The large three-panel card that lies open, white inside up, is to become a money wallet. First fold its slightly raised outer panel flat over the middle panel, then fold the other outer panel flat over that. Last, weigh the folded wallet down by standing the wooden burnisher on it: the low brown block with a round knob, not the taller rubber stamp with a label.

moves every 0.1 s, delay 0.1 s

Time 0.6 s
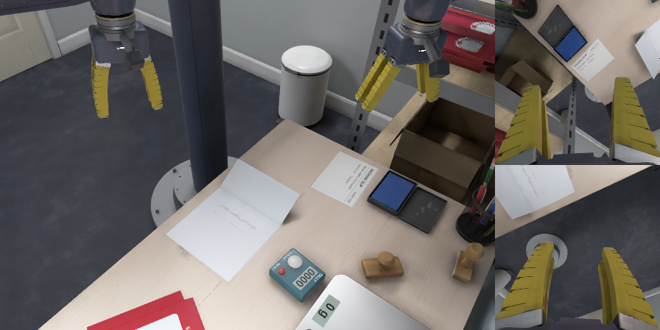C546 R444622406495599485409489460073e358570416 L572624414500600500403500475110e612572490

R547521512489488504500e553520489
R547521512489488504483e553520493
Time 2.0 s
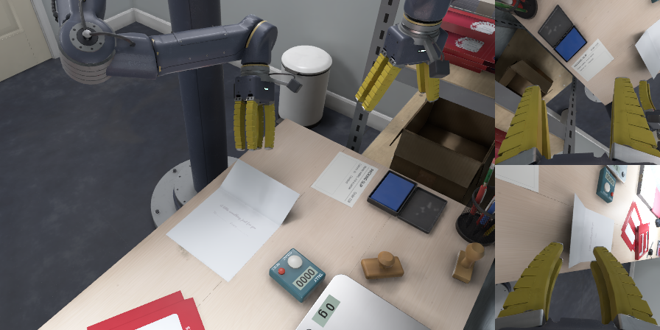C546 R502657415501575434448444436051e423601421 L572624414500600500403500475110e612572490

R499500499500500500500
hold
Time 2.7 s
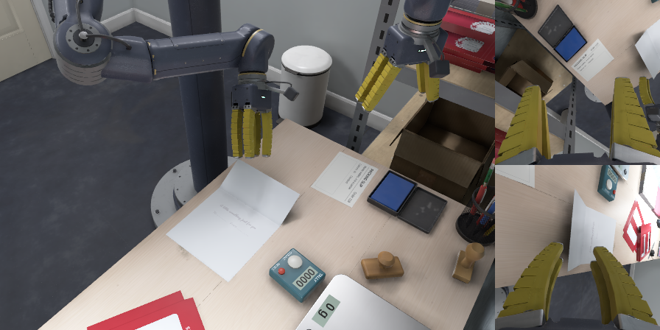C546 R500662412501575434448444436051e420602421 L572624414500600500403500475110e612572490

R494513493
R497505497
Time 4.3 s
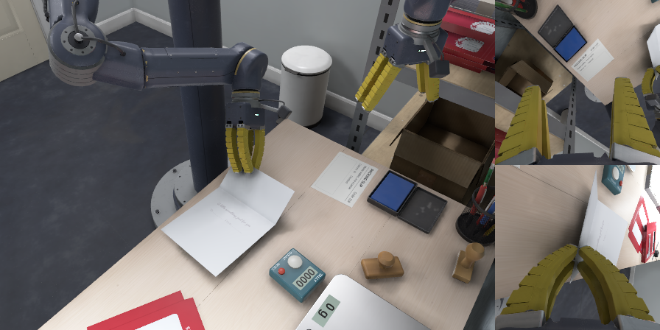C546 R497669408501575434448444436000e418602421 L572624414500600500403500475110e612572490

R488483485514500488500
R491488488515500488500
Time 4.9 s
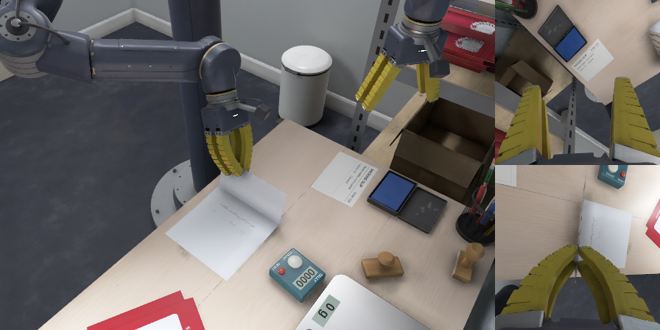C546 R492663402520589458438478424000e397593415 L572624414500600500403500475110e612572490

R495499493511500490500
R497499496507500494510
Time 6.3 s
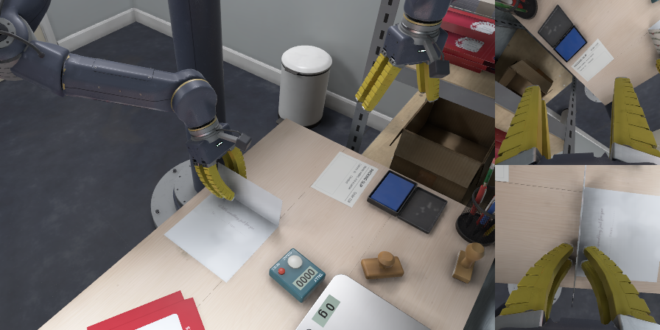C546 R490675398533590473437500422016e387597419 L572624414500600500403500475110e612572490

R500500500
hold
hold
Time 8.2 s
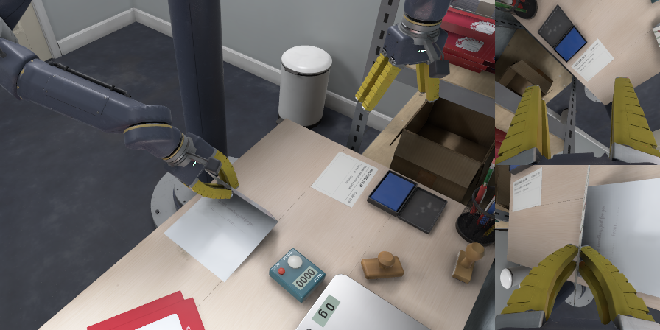C546 R488670396562578509446551433000e376594420 L572624414500600500403500475110e612572490

R496489494514500488500
R495490495514500488500
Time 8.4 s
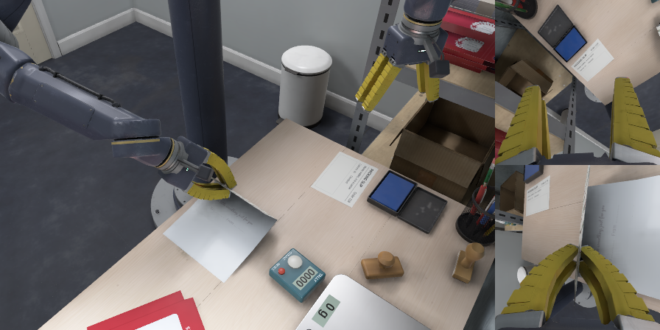C546 R487667395568571517450562439000e374596421 L572624414500600500403500475110e612572490

R495491494514500489500
R495491494514500489500
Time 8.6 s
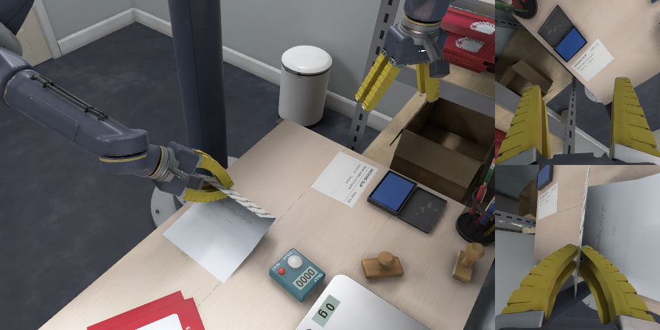C546 R486665394574563524456572446000e374599423 L572624414500600500403500475110e612572490

R495492493514500488500
R495492493513500489500
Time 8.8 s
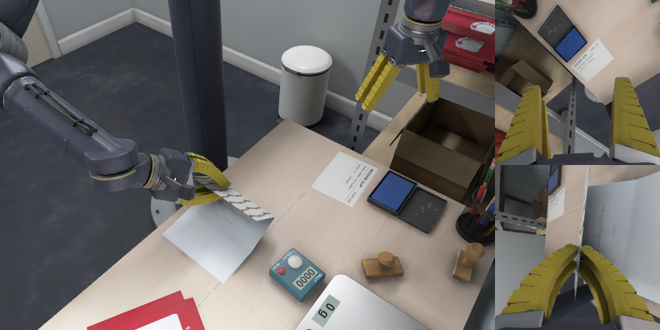C546 R485663392579554530462581454000e374602425 L572624414500600500403500475110e612572490

R497495495509500492500e509512506
Re505509505
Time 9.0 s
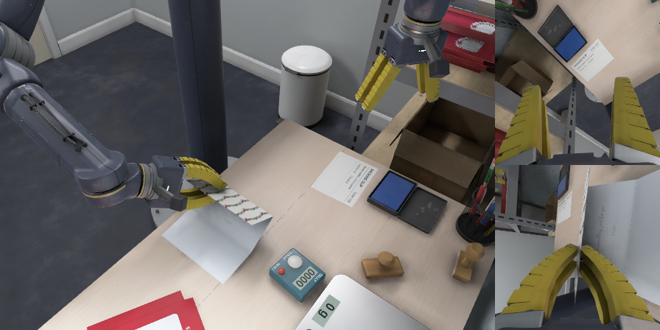C546 R484662391582545535469587462000e376605427 L572624414500600500403500475110e612572490

R502504504494500505500
R506508508486500512500
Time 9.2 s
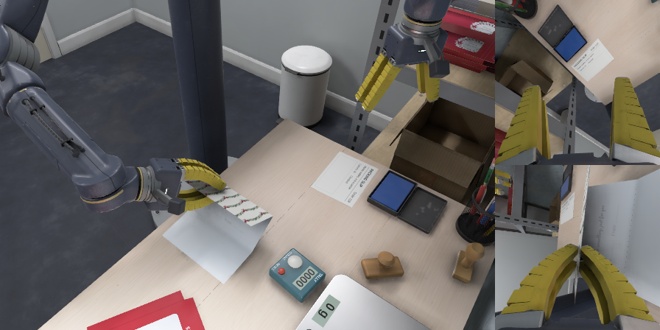C546 R483662391583544535470587462000e378607428 L572624414500600500403500475110e612572490

R508511510483500514500
R508512509482500515500 L503498500500500500481
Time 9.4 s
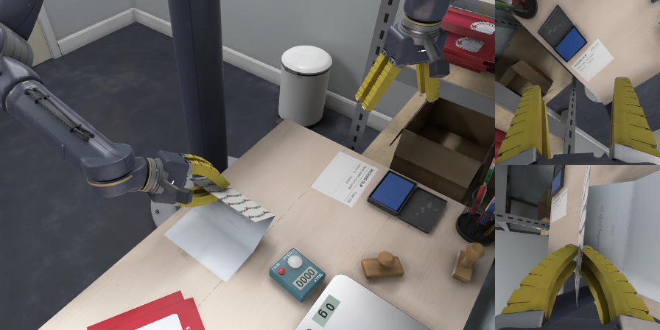C546 R485664393578556529461579452000e375605427 L572624414500600500403500475110e612572490

R506513508482500515500 L516485502498502500500
R505513507482500515500 L531472506496503499461
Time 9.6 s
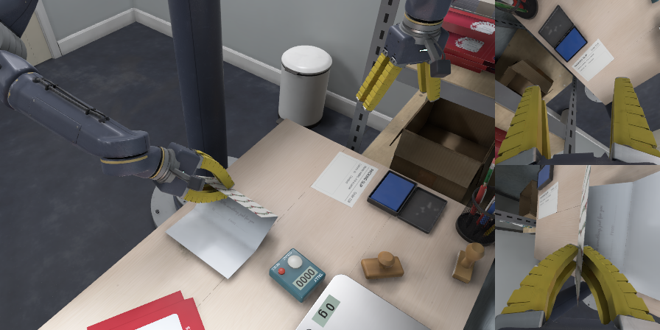C546 R487667395571567521453567442000e374602425 L573623414500600500403500475110e612571490

R504515507482500514500 L539466511495504499500
R504515505482500514500 L539470516495504499460
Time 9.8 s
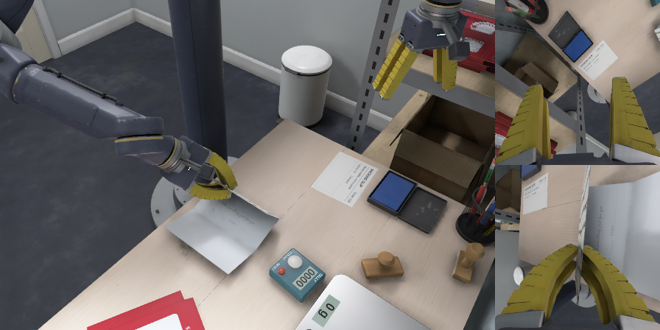C546 R488670396563577511447553434000e375598422 L581616416501600496403500478100e615568494

R503511502486500511500 L537477526495504499460
R502507501491500507510 L531485533495504499471
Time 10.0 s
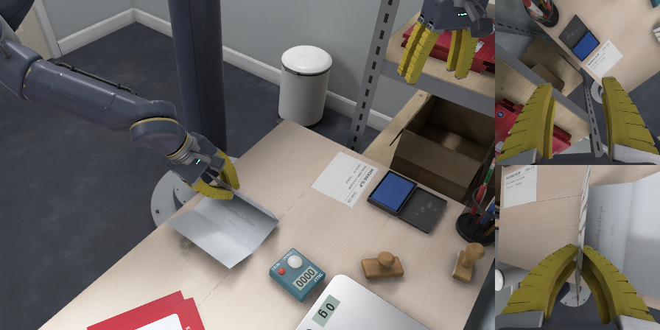C546 R489673398555583501442539428000e377596420 L589609420501600492402500481074e619564501

R500504500496500504508 L518493523
L506498508499501500500
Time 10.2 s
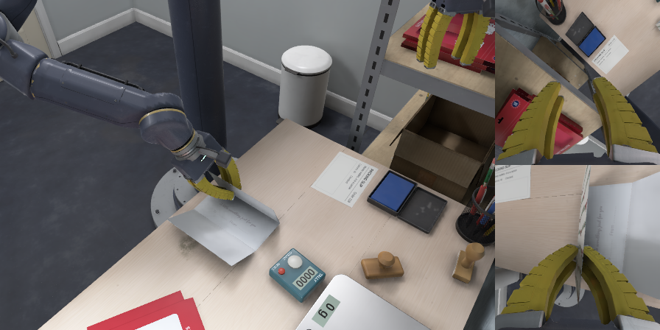C546 R489674398552585497441533427000e379595420 L595607427502599488401500483053e624562511

hold
R500500500
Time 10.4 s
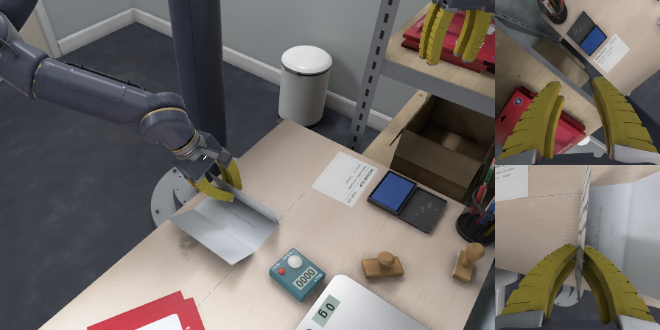C546 R489674397551586497440533427012e379596420 L596607427501599488401500484052e625561514

hold
hold
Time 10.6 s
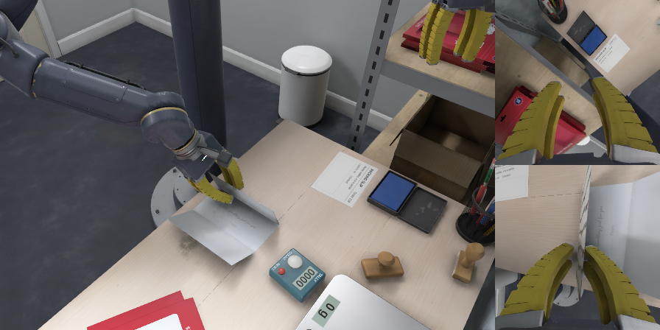C546 R489674398551586497440533427015e379595419 L596607428501599488401500484052e625561514

hold
R495480494498500501500 L510500519498501500500e506500524
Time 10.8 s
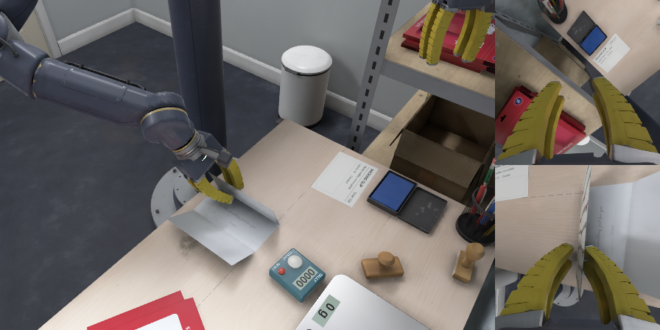C546 R489674398551586497440533427015e379595419 L596607428501599488401500484052e625561514

R491459489497500502500 L520499539496503499500e511495550
R490448487 L522499550495504499500
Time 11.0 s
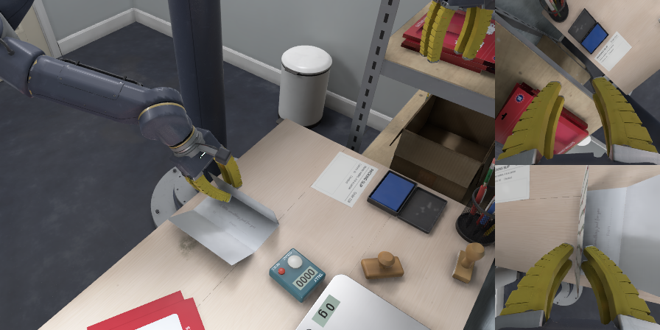C546 R487669396550586495440531426015e378594419 L599607433502599486401500485052e625561518

R493452490 L518500549497504499500
R507468508 L512501546503501501500
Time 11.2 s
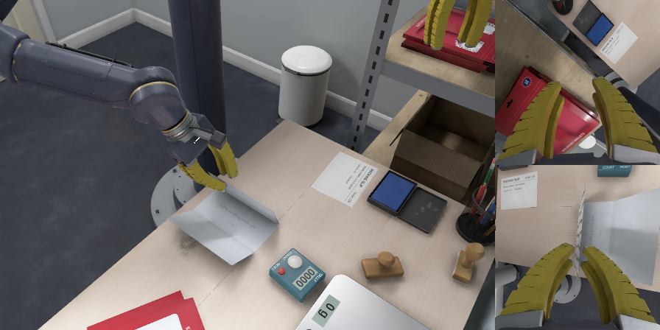C546 R485658393550587494440529426015e375587416 L603607444502598483401500488052e628559532

R521487527 L508501543510497502500
R520508524 L502502539515495503500
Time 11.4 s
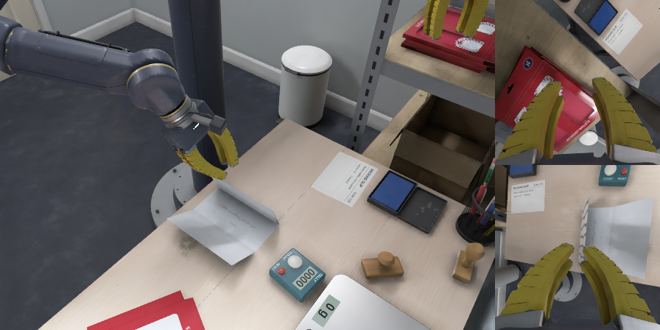C546 R488652396550587494440529426015e374582414 L605607454502599486401500488052e629555543

R508519510502500499500 L495501537517494503500
R492523491503500498500 L489500538517494503500
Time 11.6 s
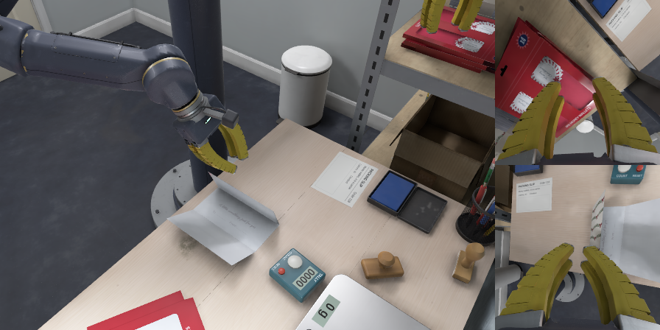C546 R491655401550587495440530426015e378584414 L605607462500600497401499484052e630552546

R483524478502500497500 L484499538516495503500
R481524476502500497500 L476497540513496502500
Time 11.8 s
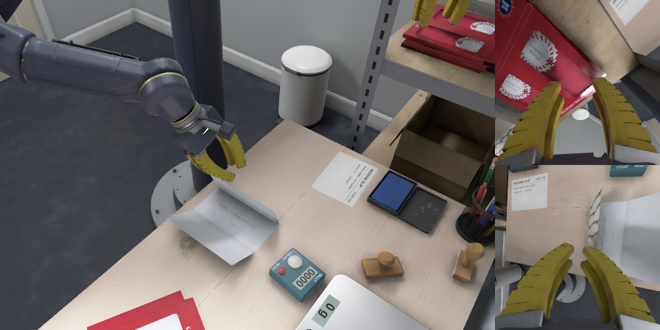C546 R489660398551586496440532427015e378587416 L603607470498600509402499480052e630551547

R485524482502500498500 L469497541510498502500
R491525488502500498500 L467501542510499502500
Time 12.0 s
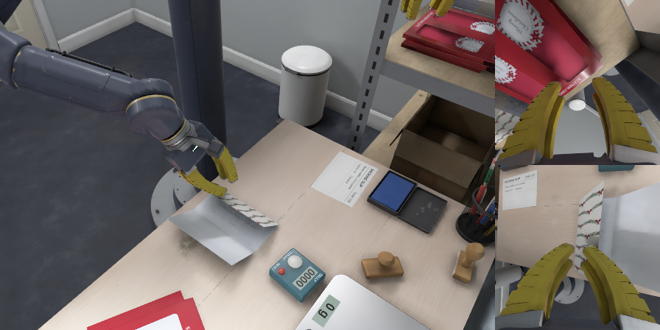C546 R485665393553585498441535427015e375589417 L597606479496599516403500477052e630549549

R494525493502500498500 L469507542510499503500
R497519497 L474516541510499503500
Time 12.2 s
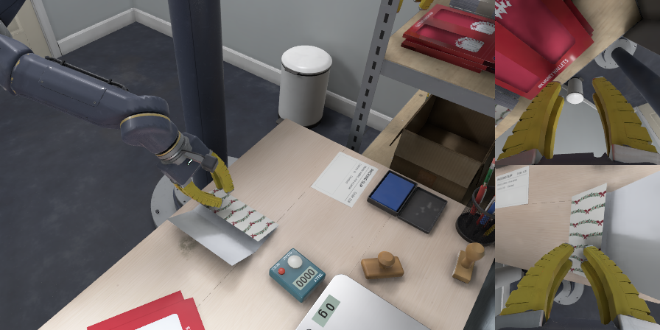C546 R484670391554584500442537428015e375591419 L590607488495597523403500477052e630548552

R499507498500500500515 L480524542509498503500
R497485496502500499500 L486531541509498503500
